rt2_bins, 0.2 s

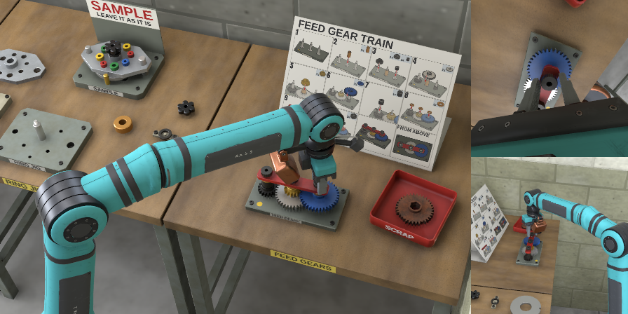R 559 -475 98, 0 0 -100, -83 -56 0, 35. Camera -524 -809 1565, 57 29 -77, 36 -93 -8

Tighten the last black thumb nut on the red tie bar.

0 128 128 128 128 128 127 200
